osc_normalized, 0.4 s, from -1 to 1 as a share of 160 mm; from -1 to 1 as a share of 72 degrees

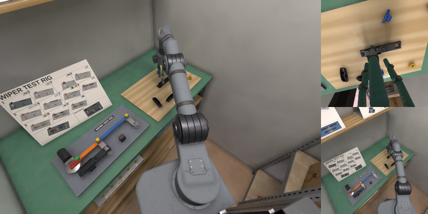R 718 -145 66, 0 0 -100, 86 -51 0, 63. Camera 11 143 732, 57 -21 -79, -35 -94 0

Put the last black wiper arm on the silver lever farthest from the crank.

[0.000, 0.000, -0.012, 0.004, 0.005, 0.001, 0.02]
